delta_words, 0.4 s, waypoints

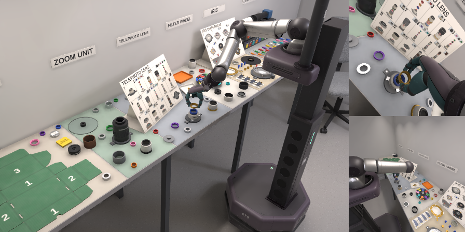R 139 961 1500, 0 100 0, -92 0 40, 37, tips 15 20 124, 24 71 125, 6 72 125, -10 42 56, -22 41 51. Base. Camera 1056, 2 57 82, 100 -3 0

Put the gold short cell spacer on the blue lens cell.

R right 1 down 6 tipaway 0 close 14t501515497i499492498m500492498r500500501l500500500 B500500500
